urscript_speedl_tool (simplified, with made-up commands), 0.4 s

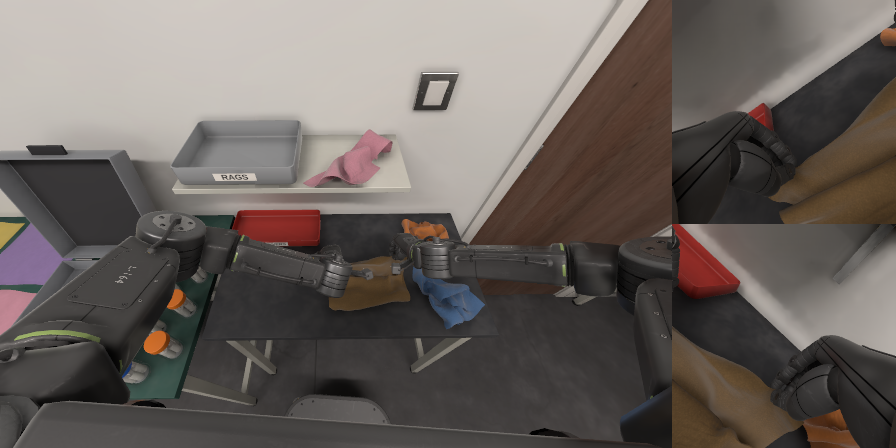R 167 609 374, -10 99 9, -15 -10 98, 0, tips 13 37 103, 18 47 105, 3 45 104, -10 41 102, -23 43 92. L 2 630 353, 7 99 11, 17 10 -98, 0, tips 13 -40 101, 18 -47 105, 3 -46 104, -11 -44 102, -23 -44 92. Base. Camera 707, 0 78 63, 100 0 0

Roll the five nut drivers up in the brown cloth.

right: speedl(in_tool([0.005, -0.067, -0.019, -0.07, 0.01, 0.00]), a=5)
right: rq_move(255)
right: set_thumb([0.000, 0.000, 0.000])
right: set_index([0.000, 0.000, 0.000])
right: set_middle([0.000, 0.000, 0.000])
right: set_ring([0.000, 0.000, 0.000])
right: set_little([0.000, 0.000, 0.000])
left: speedl(in_tool([-0.001, 0.048, -0.016, 0.06, 0.02, 0.07]), a=5)
left: rq_move(255)
left: set_thumb([0.000, 0.000, 0.000])
left: set_index([0.000, 0.000, 0.000])
left: set_middle([0.000, 0.000, 0.000])
left: set_ring([0.000, 0.000, 0.000])
left: set_little([0.000, 0.000, 0.000])
set_base([0.000, 0.000, 0.000])
